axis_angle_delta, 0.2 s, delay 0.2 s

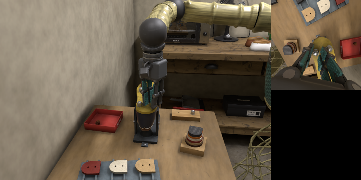R 627 222 174, -1 -1 -100, 86 -51 0, 24. Camera 547 927 535, 18 -89 -41, -98 -19 -2

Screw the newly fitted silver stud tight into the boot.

position: 0.0 0.0 0.0; gripper: 0.2
